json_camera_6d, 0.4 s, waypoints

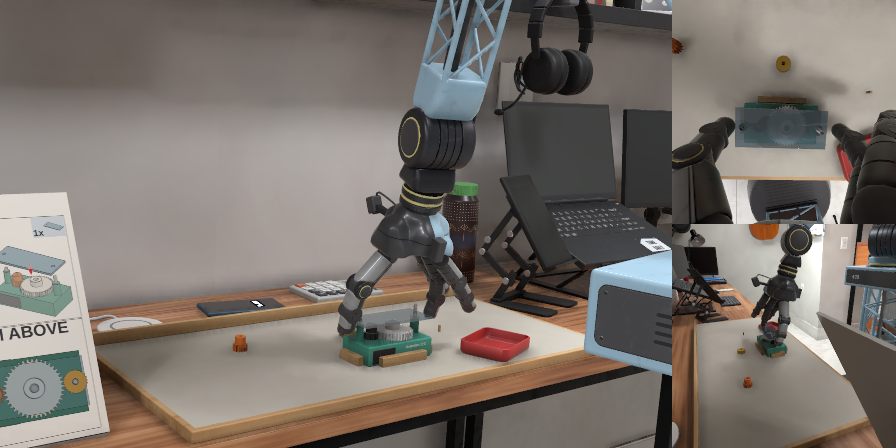R 83 132 1309, -19 89 41, 82 -8 57, 134, tips 0 -80 176, 30 122 159, 0 78 178, -30 124 157. Base. Camera 422, 5 -99 -16
{"arm": {"position": [0.083, 0.132, 1.309], "rotation": [-0.540, -0.441, 0.717, 0.819, -0.081, 0.567], "gripper": 0.134, "thumb": [0.000, -0.080, 0.176], "index": [0.030, 0.122, 0.159], "middle": [0.000, 0.078, 0.178], "ring": [-0.030, 0.124, 0.157]}, "base": [0.000, 0.000, 0.000]}

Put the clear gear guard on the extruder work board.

{"arm": {"position": [0.083, 0.132, 1.309], "rotation": [-0.540, -0.441, 0.717, 0.819, -0.081, 0.567], "gripper": 0.120, "thumb": [0.000, -0.075, 0.177], "index": [0.030, 0.123, 0.158], "middle": [0.000, 0.069, 0.179], "ring": [-0.030, 0.123, 0.159]}, "base": [0.000, 0.000, 0.000]}
